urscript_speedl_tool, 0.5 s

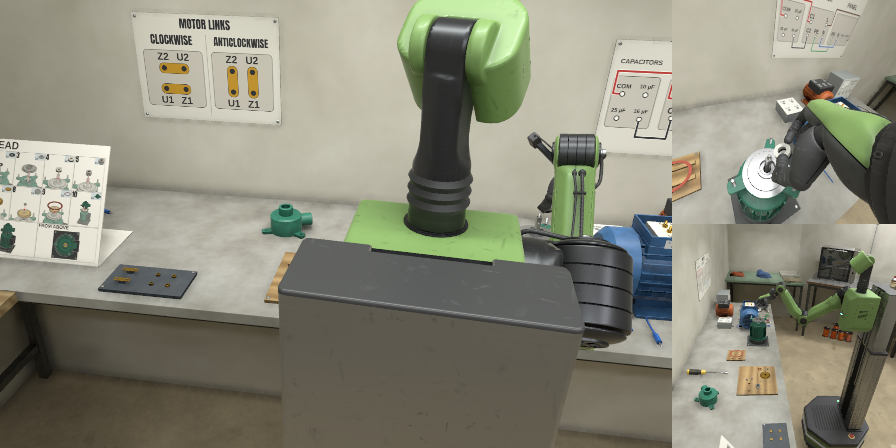R 459 530 1112, -23 92 31, 80 0 60, 10, tips 17 29 106, 18 64 108, 6 45 65, -10 42 57. Base. Camera 767, 1 46 89, 100 -2 0

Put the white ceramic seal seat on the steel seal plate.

speedl(in_tool([0.019, -0.007, 0.005, -0.16, 0.49, 0.28]), a=5)
rq_move(238)
set_thumb([0.000, 0.000, 0.000])
set_index([0.000, 0.000, 0.000])
set_middle([0.000, 0.000, 0.000])
set_ring([0.000, 0.000, 0.000])
set_base([0.000, 0.000, 0.000])
